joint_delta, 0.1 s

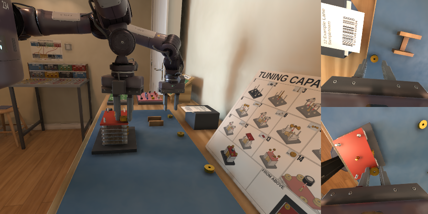R joints 112 22 -112 109 -70 15 109, 425 -55 965, 0 0 -100, 92 -40 0, 24. L joints 97 6 -131 38 -68 35 37, 660 175 911, 0 -1 -100, -100 0 0, 40. Torso joints 731. Base. Camera 380 -562 1148, 29 91 -29, 96 -29 4

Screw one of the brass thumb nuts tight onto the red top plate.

R488503511497487492785515 L499499500499500500500500 B500500500
